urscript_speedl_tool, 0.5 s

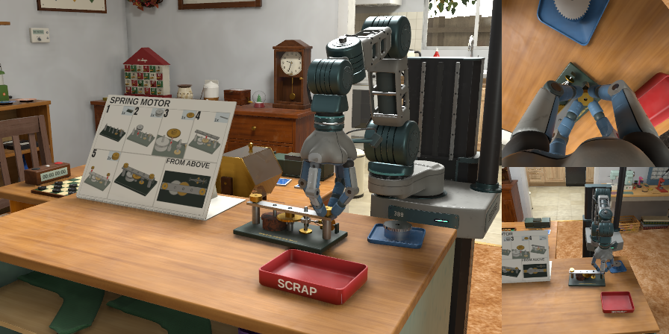R 153 340 1106, 0 100 0, -63 0 -77, 20, tips 0 -19 157, 20 0 157, 0 20 157, -19 0 157. Base. Camera 423, 0 23 97, 100 1 0

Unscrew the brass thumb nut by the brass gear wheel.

speedl(in_tool([0.000, -0.001, -0.001, 0.01, 0.00, -2.09]), a=5)
rq_move(246)
set_thumb([0.000, 0.000, 0.000])
set_index([0.000, 0.000, 0.000])
set_middle([0.000, 0.000, 0.000])
set_ring([0.000, 0.000, 0.000])
set_base([0.000, 0.000, 0.000])
